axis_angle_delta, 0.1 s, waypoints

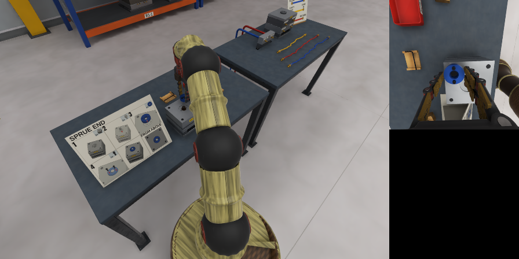R 618 -452 176, 0 0 -100, -99 10 0, 56. Camera 29 128 910, 41 -46 -79, -75 -66 0

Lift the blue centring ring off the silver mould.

position: 0.0 0.0 -1.1; rotation: -0.39 -0.52 0.76 0.3; gripper: 4.8
